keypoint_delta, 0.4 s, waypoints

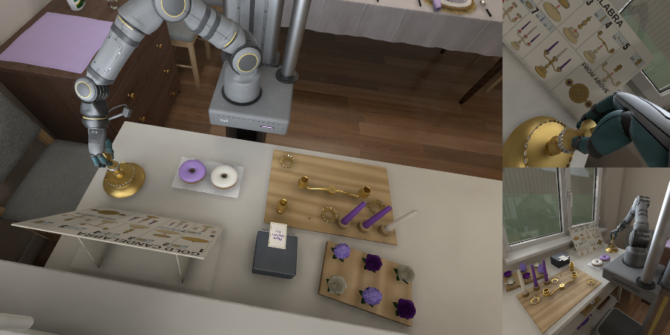R -404 684 425, 0 100 -1, -13 -1 -99, 10, tips 11 26 104, 17 48 105, 3 50 105. Base. Camera 1597, 4 86 52, 100 -5 0

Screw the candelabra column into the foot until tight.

R498502498513499488489500523t502516495i499489495m501494497 B500500500
